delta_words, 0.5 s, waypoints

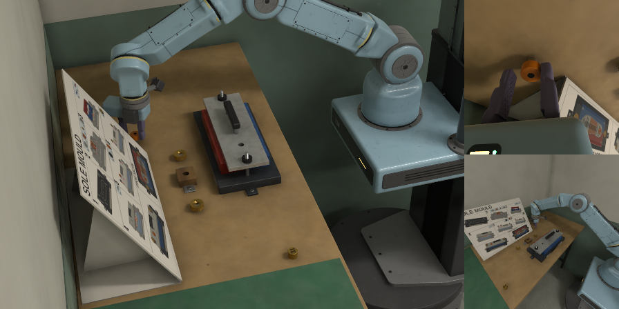R -267 1075 1469, -1 100 0, 96 1 -29, 33. Base. Camera 1106, -3 62 79, 100 4 0

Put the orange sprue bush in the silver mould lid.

R right 0 tipaway 0 close 33 B500500500
